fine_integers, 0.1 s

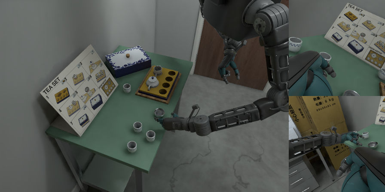R 31 164 170, -3 79 -61, 100 4 0, 39, tips 15 10 124, 15 84 126, 6 43 74, -10 40 66. L 429 170 61, -6 -84 -54, -100 7 0, 53, tips 15 -1 125, 15 -93 126, 6 -43 74, -10 -41 66. Base. Camera 810 802 970, -27 -64 -72, -92 40 0
3074,16429,17011,-16339,-16999,-8103,3902,1507,979,12416,1512,8412,12560,611,4350,7402,-1015,4038,6565,42894,16974,6087,15545,-16576,8443,5272,1475,-54,12454,1492,-9340,12565,614,-4313,7372,-1000,-4059,6597,0,0,0

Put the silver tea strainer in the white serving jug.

3089,16414,17012,-16338,-17001,-8103,3901,1509,992,12418,1517,8395,12561,613,4357,7376,-1016,4016,6530,42816,15081,4925,15677,-16595,8463,5285,1482,-69,12449,1496,-9357,12564,616,-4344,7349,-998,-4059,6606,-7,-20,3
